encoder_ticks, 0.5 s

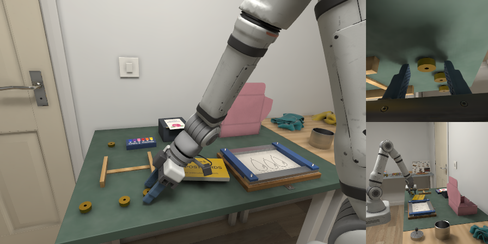R joints -17 16 139 88 29 -136, 428 225 22, 19 57 -80, -95 31 -1, 51. Torso joints 377. Camera 28 328 376, 84 -41 -35, -43 -90 4
1856,2234,3627,3044,2378,499,51,377

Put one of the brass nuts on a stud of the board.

1855,2243,3629,3067,2377,474,11,377
